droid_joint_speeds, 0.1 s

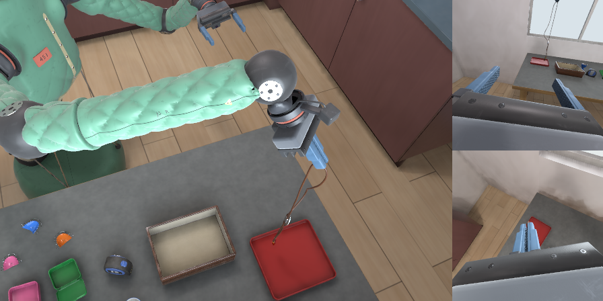R joints 123 29 -101 48 90 -77 -154, 1069 -372 519, 63 -9 -78, -14 -99 0, 3. L joints 31 39 -8 131 -118 54 -2, 721 208 236, 73 -68 -7, -69 -72 -12, 110. Torso joints 453. Camera 977 -817 1164, -11 53 -84, 95 30 7

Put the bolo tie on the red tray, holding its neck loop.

[-0.07, 0.01, 0.01, 0.13, -0.06, 0.06, 0.13, 0.95, 0.00, 0.00, 0.00, 0.00, 0.00, 0.00, 0.00, 0.00, 0.000]
